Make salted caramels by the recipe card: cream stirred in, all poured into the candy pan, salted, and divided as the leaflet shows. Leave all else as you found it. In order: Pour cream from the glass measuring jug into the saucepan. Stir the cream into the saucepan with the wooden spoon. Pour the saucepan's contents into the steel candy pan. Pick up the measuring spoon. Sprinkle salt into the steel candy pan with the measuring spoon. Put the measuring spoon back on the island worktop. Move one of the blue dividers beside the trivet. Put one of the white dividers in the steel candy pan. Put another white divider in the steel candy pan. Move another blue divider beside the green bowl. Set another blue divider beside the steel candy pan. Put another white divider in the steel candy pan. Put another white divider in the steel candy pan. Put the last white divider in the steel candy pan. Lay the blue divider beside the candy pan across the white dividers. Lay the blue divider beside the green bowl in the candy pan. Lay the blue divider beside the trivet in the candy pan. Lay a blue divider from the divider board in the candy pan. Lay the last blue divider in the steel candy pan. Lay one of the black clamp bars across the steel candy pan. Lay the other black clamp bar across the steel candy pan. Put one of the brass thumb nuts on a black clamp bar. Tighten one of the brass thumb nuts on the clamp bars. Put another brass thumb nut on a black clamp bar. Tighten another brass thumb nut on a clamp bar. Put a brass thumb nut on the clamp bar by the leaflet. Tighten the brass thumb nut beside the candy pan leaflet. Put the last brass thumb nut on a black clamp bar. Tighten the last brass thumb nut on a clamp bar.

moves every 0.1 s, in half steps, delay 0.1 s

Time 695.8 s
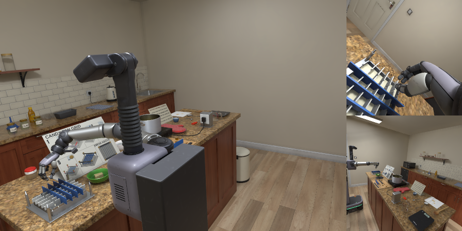C515 R344629500491599487437485424008t513529604i520550605m505550606r492534555e434584518

B500499498
B500495490
R502498498 B501489478
B501483465
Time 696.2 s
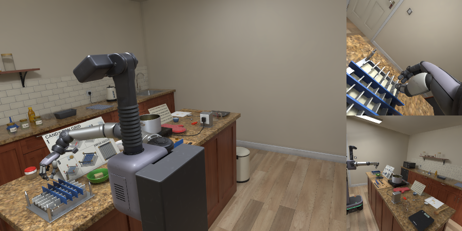C515 R345629502491599487436485425008t513529604i520550605m505550606r492534555e435584519

B501478454
B501473445
B501469437
B500466430
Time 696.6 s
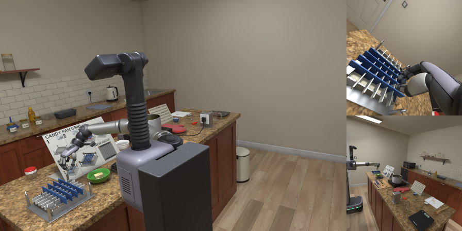C515 R362629526490599488427485434008t513529604i520550605m505550606r492534555e453584530

B500464425
B500463423
B500463423
B500464425
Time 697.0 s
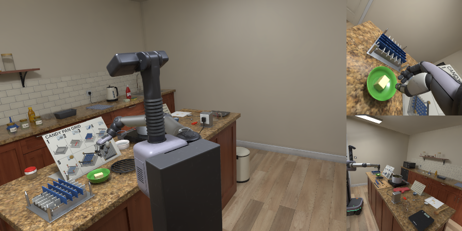C515 R397629560487599491414484452008t513529604i520550605m505550606r492534555e487584544

B500466429
B500469435
B501473442
B501477452
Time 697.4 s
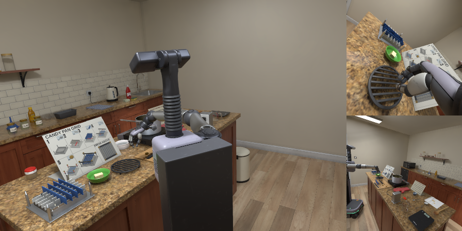C515 R437629584485599494405484471008t513529604i520550605m505550606r492534555e521584550

B501482463
B500488475
B500494487
hold
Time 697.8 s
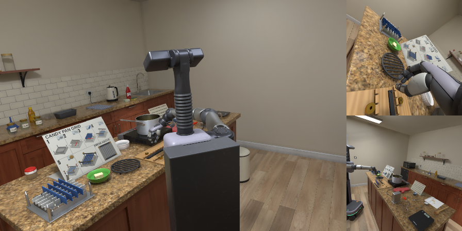C515 R461629594485599495403484483008t513529604i520550605m505550606r492534555e540584550

hold
hold
hold
hold
